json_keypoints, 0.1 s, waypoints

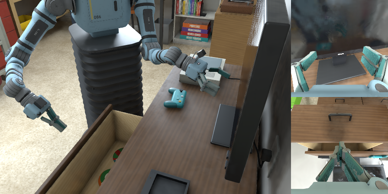R 434 -321 268, 54 54 -64, -71 71 0, 0. L 629 289 419, 82 51 -26, 53 -85 0, 120. Camera 1260 -308 939, -75 32 -58, 40 91 -1
{"right": {"points": [368.9, -386.3, 345.0, 441.1, -328.3, 268.0, 427.0, -314.2, 268.0]}, "left": {"points": [530.3, 227.3, 449.4, 665.8, 229.5, 418.9, 591.4, 348.1, 418.6]}}

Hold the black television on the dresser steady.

{"right": {"points": [369.1, -386.4, 324.8, 441.4, -328.6, 247.7, 427.0, -314.2, 247.8]}, "left": {"points": [530.5, 227.1, 428.2, 666.0, 229.4, 397.7, 591.6, 348.0, 397.4]}}
